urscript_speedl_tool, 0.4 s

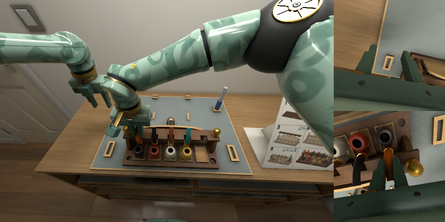R -105 376 241, 0 100 -1, -100 0 3, 14. L -261 341 354, 0 100 0, 100 0 -1, 47. Base. Camera 506, 0 73 68, 100 0 0

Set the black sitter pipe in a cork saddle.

speedl(in_tool([0.001, 0.001, 0.002, 0.00, 0.00, 0.00]), a=5) # right
rq_move(196) # right
speedl(in_tool([0.001, 0.000, 0.001, 0.00, 0.00, 0.00]), a=5) # left
rq_move(163) # left
set_base([0.000, 0.000, 0.000])
